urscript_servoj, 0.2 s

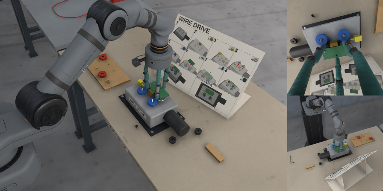R joints 2 -14 49 74 -18 68 -38, 662 82 101, 0 0 -100, -51 86 0, 68. Torso joints 801. Base. Camera 161 -584 877, 39 60 -70, 84 -54 2
servoj([0.0434, -0.2365, 0.8482, 1.2894, -0.3177, 1.1790, -0.6635])
rq_move(120)
set_torso([0.801])
set_base([0.000, 0.000, 0.0000])

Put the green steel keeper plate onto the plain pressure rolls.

servoj([0.0432, -0.2362, 0.8474, 1.2897, -0.3178, 1.1793, -0.6635])
rq_move(106)
